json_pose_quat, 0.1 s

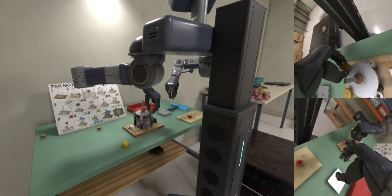R 320 -196 151, 0 0 -100, -34 94 0, 40, tips 15 19 124, 24 74 125, 6 74 125, -10 41 66, -21 39 59. L 285 26 111, 12 -3 -99, 93 36 10, 10, tips 15 -32 124, 23 -64 126, 6 -51 122, -10 -42 56, -22 -42 51. Base. Camera -312 503 388, 78 -58 -26, -60 -80 -2
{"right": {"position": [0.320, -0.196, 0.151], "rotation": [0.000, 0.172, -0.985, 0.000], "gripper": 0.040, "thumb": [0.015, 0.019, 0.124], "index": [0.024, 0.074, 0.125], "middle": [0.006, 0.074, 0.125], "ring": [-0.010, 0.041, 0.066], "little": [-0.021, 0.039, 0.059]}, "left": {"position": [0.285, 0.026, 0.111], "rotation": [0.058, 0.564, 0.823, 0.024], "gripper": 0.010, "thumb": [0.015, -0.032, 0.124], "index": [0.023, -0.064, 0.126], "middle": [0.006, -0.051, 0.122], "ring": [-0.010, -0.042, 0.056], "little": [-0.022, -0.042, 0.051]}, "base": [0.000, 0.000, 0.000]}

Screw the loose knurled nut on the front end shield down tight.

{"right": {"position": [0.319, -0.195, 0.151], "rotation": [0.000, 0.172, -0.985, 0.001], "gripper": 0.039, "ring": [-0.010, 0.041, 0.065], "little": [-0.021, 0.039, 0.060]}, "left": {"position": [0.281, 0.034, 0.111], "rotation": [0.058, 0.675, 0.735, 0.024], "gripper": 0.000, "thumb": [0.019, -0.062, 0.111], "index": [0.021, -0.041, 0.117], "middle": [0.006, -0.050, 0.121], "ring": [-0.010, -0.043, 0.056]}}
